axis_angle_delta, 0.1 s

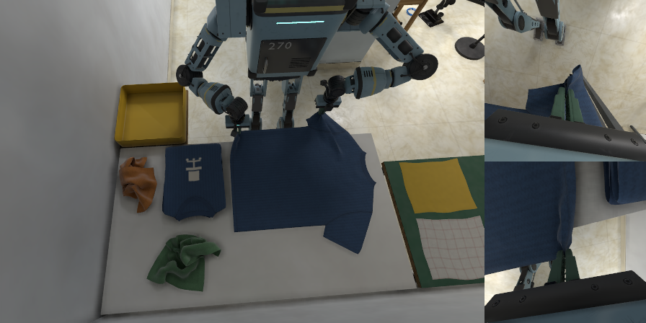R 300 -239 52, 0 1 -100, -1 -100 -1, 4. L 213 202 52, -1 0 -100, 2 100 0, 4. Base. Camera 862 -261 1114, -35 3 -94, 6 100 1

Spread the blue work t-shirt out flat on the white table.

right position: -0.6 0.0 0.0; rotation: 0.17 0.98 0.13 0.2; gripper: 0.5
left position: -0.5 0.0 -0.1; rotation: 0.22 0.97 -0.08 0.2; gripper: 0.6
base: 0.0 0.0 0.0
